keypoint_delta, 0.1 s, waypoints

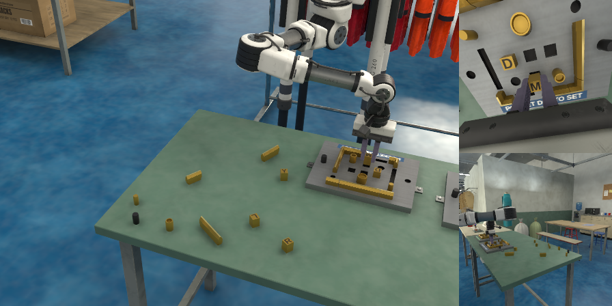R 414 878 1242, 0 100 0, -93 -1 37, 19. Base. Camera 927, 1 57 82, 100 -1 0

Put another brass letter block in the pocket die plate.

R500499500482501507517501493 B499500500
